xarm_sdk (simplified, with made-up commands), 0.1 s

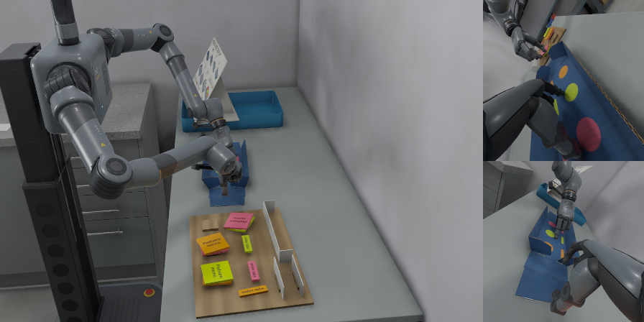R 508 -110 57, 3 14 -99, 31 94 15, 34, tips 17 11 117, 27 79 111, 6 44 74, -13 40 67. L 521 147 15, 31 1 -95, -7 100 -1, 71, tips 17 12 121, 29 -108 123, 6 -44 75, -13 -40 67. Base. Camera 454 -1511 909, 6 88 -47, 100 -9 -3
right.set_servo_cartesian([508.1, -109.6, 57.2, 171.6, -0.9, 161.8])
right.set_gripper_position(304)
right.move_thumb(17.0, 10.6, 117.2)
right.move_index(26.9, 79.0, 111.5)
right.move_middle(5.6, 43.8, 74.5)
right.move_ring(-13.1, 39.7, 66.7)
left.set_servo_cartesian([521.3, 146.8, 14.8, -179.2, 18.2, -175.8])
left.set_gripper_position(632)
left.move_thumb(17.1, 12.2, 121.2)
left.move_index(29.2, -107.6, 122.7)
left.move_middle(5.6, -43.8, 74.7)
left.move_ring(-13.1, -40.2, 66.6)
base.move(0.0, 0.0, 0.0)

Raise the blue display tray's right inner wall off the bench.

right.set_servo_cartesian([510.2, -117.8, 33.1, 171.3, -0.9, 162.5])
right.set_gripper_position(172)
right.move_thumb(18.0, 24.6, 113.2)
right.move_index(25.8, 68.0, 109.5)
right.move_middle(5.6, 43.8, 71.5)
right.move_ring(-13.1, 39.7, 63.7)
left.set_servo_cartesian([523.7, 153.0, -2.4, -180.4, 17.5, -175.0])
left.set_gripper_position(499)
left.move_thumb(25.2, 8.1, 122.2)
left.move_index(29.2, -103.7, 123.7)
left.move_middle(5.6, -43.7, 74.5)
left.move_ring(-13.0, -39.9, 67.1)
base.move(0.1, 0.0, 0.0)
